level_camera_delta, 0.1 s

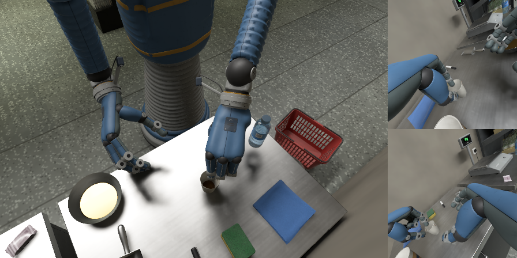R -122 659 366, 81 50 -31, -36 0 -93, 105, tips 27 9 198, 37 140 200, 7 140 199, -22 141 194. L 81 698 314, -4 98 -19, 18 19 96, 11, tips 27 -49 198, 29 -101 200, 11 -70 120, -19 -64 107. Camera 797, 2 83 56, 100 -2 0

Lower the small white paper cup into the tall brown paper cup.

R500500500500500500501t500500500i500500500m500500500r500500500 L501519500500500500501t500500500i500500500m500500500r500500500
